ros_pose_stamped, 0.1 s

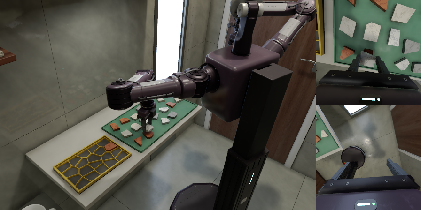R 355 -366 313, 0 0 -100, 0 -100 0, 110. L 308 294 62, 0 0 -100, 43 -90 0, 47. Base. Camera -572 862 908, 67 -48 -56, -56 -82 3
right_pose: {position: {x: 0.3547, y: -0.3659, z: 0.3128}, orientation: {x: -1.000, y: 0.000, z: 0.001, w: 0.001}}
right_gripper: {position: 0.1100}
left_pose: {position: {x: 0.3081, y: 0.2935, z: 0.0624}, orientation: {x: -0.976, y: -0.219, z: 0.001, w: 0.001}}
left_gripper: {position: 0.0467}
base: {forward: 0.0000, left: 0.0000, turn_left: 0.000}

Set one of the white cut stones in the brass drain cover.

right_pose: {position: {x: 0.3544, y: -0.3651, z: 0.3131}, orientation: {x: -1.000, y: 0.000, z: 0.000, w: 0.001}}
left_pose: {position: {x: 0.2899, y: 0.3517, z: 0.0639}, orientation: {x: -0.976, y: -0.219, z: 0.000, w: 0.002}}
left_gripper: {position: 0.0385}
base: {forward: -0.0001, left: 0.0000, turn_left: 0.000}
